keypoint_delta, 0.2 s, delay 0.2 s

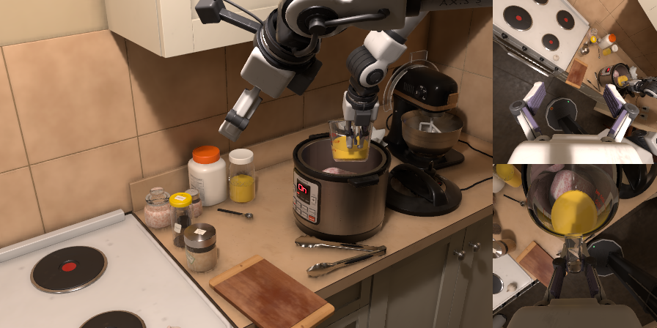R 242 558 1178, 1 94 34, 100 0 -3, 13. L -6 263 670, -33 75 57, 45 -41 79, 96. Camera 888, -1 46 89, 100 3 0

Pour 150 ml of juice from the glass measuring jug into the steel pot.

R501491511512505481486505482 L500500499500500500500500501
